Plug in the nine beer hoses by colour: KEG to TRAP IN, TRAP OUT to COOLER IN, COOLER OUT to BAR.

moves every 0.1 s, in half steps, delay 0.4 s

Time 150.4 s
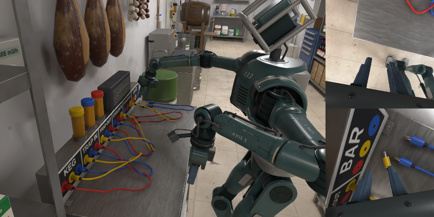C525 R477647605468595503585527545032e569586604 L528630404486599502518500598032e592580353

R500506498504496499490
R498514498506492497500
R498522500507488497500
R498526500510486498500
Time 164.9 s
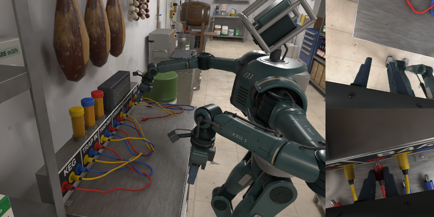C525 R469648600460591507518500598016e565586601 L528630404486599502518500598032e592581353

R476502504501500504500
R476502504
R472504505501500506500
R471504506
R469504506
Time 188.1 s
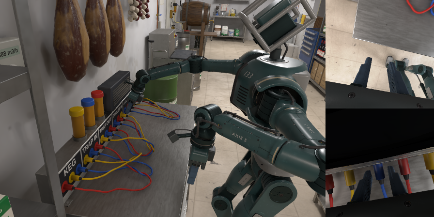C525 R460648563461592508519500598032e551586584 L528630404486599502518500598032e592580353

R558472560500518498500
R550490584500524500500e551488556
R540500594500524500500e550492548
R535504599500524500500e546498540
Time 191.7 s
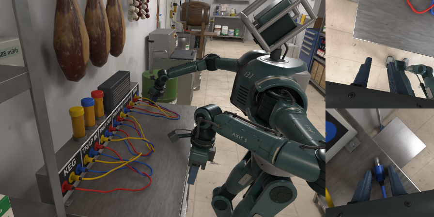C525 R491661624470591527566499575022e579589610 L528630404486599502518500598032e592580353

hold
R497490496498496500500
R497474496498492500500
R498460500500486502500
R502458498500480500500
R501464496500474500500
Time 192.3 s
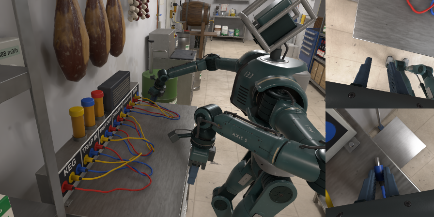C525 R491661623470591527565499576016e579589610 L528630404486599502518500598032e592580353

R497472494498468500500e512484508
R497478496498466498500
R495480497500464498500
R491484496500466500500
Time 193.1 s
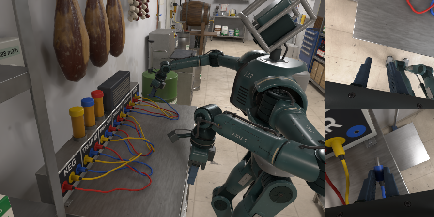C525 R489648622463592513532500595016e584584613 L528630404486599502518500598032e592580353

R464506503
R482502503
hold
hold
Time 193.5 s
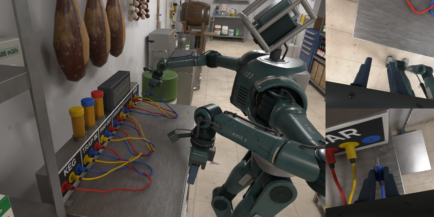C525 R483647621462592507519500598016e577585610 L528630404486599502518500598032e592580353

hold
R494500503
R491502506500498500500
R489502504
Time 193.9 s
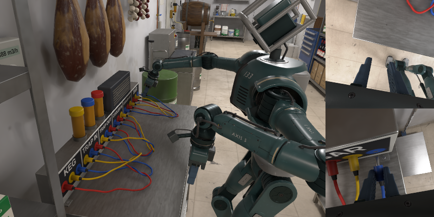C525 R478648622461592507519500598016e572586607 L528630404486599502518500598032e592580353

R490500502
R490500500
R490500502
R490500502
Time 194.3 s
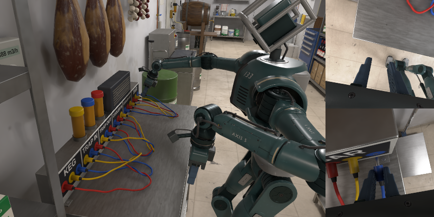C525 R477648623461592507518500598016e571587606 L528630404486599502518500598032e592580353

R490500502
R494500501500500502500
hold
hold
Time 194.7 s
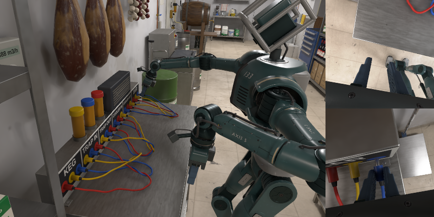C525 R474648623461592507518500598016e569587604 L528630404486599502518500598032e592580353

R488500502
R480500504
R476502504
R476502504501500504500
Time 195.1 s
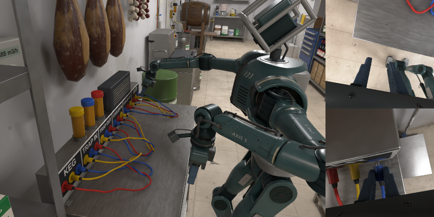C525 R474648623461592507518500598016e568587603 L528630404486599502518500598032e592580353

R474504505
R471504506
R469504506503502507500
R472504505
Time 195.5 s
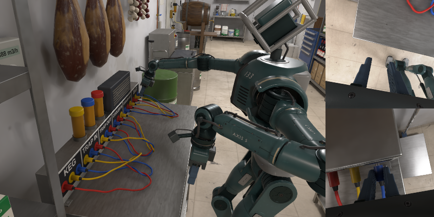C525 R472648623462592507518500598016e565588600 L528630404486599502518500598032e592580353

hold
R474504505501500506500
R482502503
R490502502501500504500
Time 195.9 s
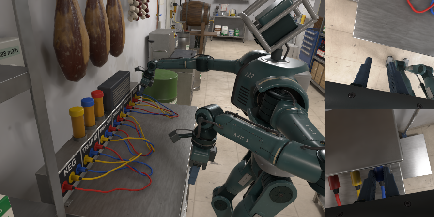C525 R471648624462592507518500598016e562588598 L529630404485599502518500598032e592580353

R496500501500500502500
R502500500
hold
hold
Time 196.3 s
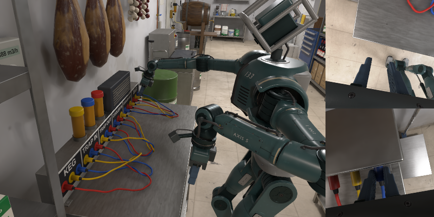C525 R471648624462592507518500598016e563588599 L528630404486599502518500598032e592580353

hold
R502500500500500498516
R502500500
hold
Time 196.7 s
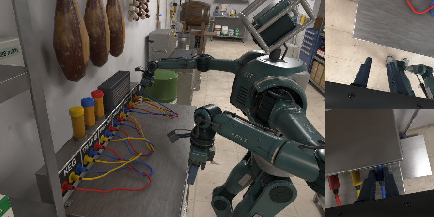C525 R471648624461592507518500598016e564588600 L528630404486599502518500598032e592580353

hold
R504488499
R508470499e517478515
R522450496e532468529
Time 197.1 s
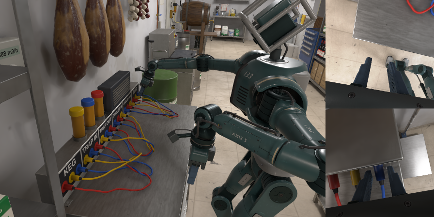C525 R472648624462592507518500598032e564588600 L528630404486599502518500598032e592580353

R541436492e555464543
R564440486
R585460478499498496500
R596476470499498492500
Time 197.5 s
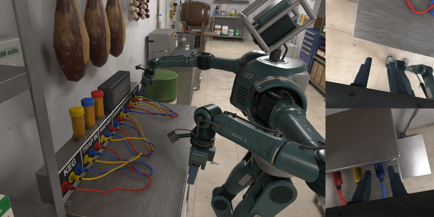C525 R474642623462592507518500598032e568584604 L528630404486599502518500598032e592581353

R601486465498500490500
R601492463498500490500
R603494462498500490500
R603494462498500490500
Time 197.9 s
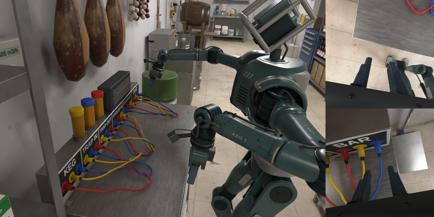C525 R491633618464593507518500598032e585579614 L528630404486599502518500598032e592581353

R601496463496500489500
R600498461496500489500
R602500460498500488500
R601498463498500488500
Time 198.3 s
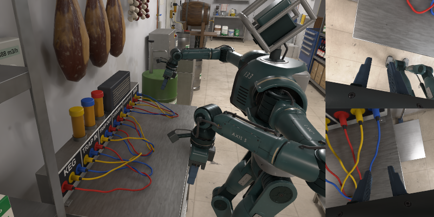C525 R510631611469595506518499598032e599579618 L528630404486599502518500598032e592581353

R597498463498500488500
R584500468498500490500
R567500475499500492500
R544500484
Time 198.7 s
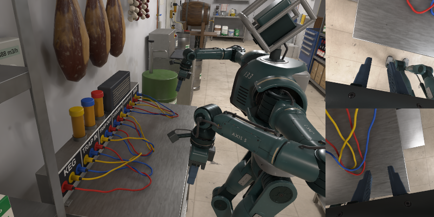C525 R532630603476597505518500598032e615579620 L528630404486599502518500598032e592581353

R519500492
hold
R500502500500500498500
hold
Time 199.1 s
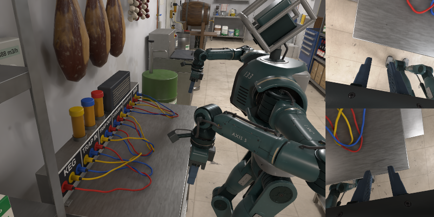C525 R549630596482598504518499598032e630579619 L528630404486599502518500598032e592581353

R500500500
hold
hold
hold
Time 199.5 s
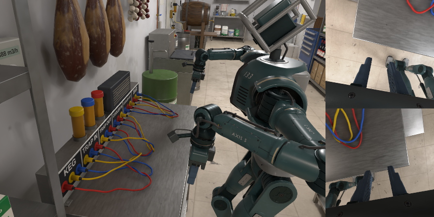C525 R550630596482598504519499598032e630578619 L528630404486599502518500598032e592581353

hold
hold
hold
hold
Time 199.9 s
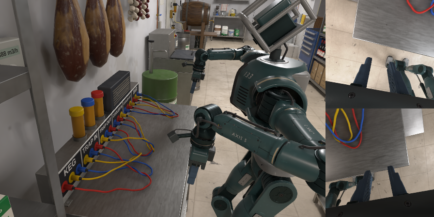C525 R550630596483598504519499598032e630578619 L528630404486599502518500598032e592581353

hold
hold
hold
hold
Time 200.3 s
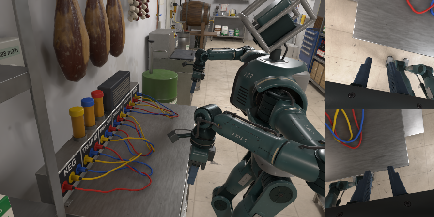C525 R550630596483598504519499598032e630578619 L528630404486599502518500598032e592581353

done
